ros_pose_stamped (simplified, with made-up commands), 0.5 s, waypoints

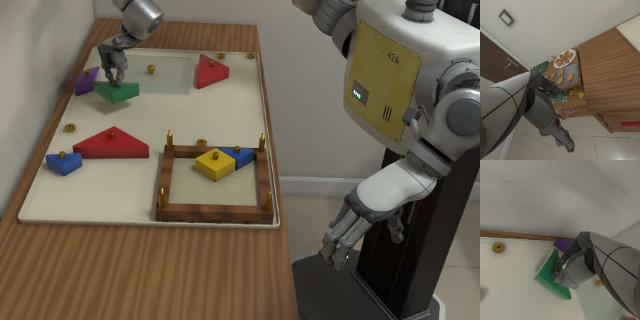R 613 -465 102, 0 0 -100, 43 -90 0, 2, tips 16 37 134, 17 62 135, 7 49 68, -11 47 60. L 472 422 234, 0 0 -100, -100 0 0, 104, tips 9 10 133, 25 -112 135, 6 -113 135, -11 -113 131. Base. Camera 943 894 810, -39 -72 -57, -90 43 6
right_pose: {position: {x: 0.6132, y: -0.4648, z: 0.1019}, orientation: {x: -0.975, y: -0.222, z: 0.000, w: 0.002}}
right_gripper: {position: 0.0018}
right_thumb: {thumb_x: 0.0164, thumb_y: 0.0374, thumb_z: 0.1341}
right_index: {index_x: 0.0172, index_y: 0.0620, index_z: 0.1355}
right_middle: {middle_x: 0.0070, middle_y: 0.0487, middle_z: 0.0680}
right_ring: {ring_x: -0.0109, ring_y: 0.0469, ring_z: 0.0602}
left_pose: {position: {x: 0.4722, y: 0.4219, z: 0.2343}, orientation: {x: -0.707, y: 0.707, z: -0.001, w: 0.001}}
left_gripper: {position: 0.1037}
left_thumb: {thumb_x: 0.0088, thumb_y: 0.0099, thumb_z: 0.1331}
left_index: {index_x: 0.0249, index_y: -0.1124, index_z: 0.1349}
left_middle: {middle_x: 0.0065, middle_y: -0.1126, middle_z: 0.1353}
left_ring: {ring_x: -0.0113, ring_y: -0.1133, ring_z: 0.1313}
base: {forward: 0.0000, left: 0.0000, turn_left: 0.000}

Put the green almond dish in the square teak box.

right_pose: {position: {x: 0.6034, y: -0.4220, z: 0.1487}, orientation: {x: -0.998, y: -0.070, z: 0.003, w: 0.001}}
right_gripper: {position: 0.0000}
right_thumb: {thumb_x: 0.0172, thumb_y: 0.0506, thumb_z: 0.1302}
right_index: {index_x: 0.0191, index_y: 0.0504, index_z: 0.1316}
right_middle: {middle_x: 0.0070, middle_y: 0.0487, middle_z: 0.0678}
right_ring: {ring_x: -0.0109, ring_y: 0.0470, ring_z: 0.0602}
left_pose: {position: {x: 0.4724, y: 0.4226, z: 0.2339}, orientation: {x: -0.707, y: 0.707, z: -0.001, w: 0.001}}
base: {forward: -0.0001, left: -0.0001, turn_left: 0.000}
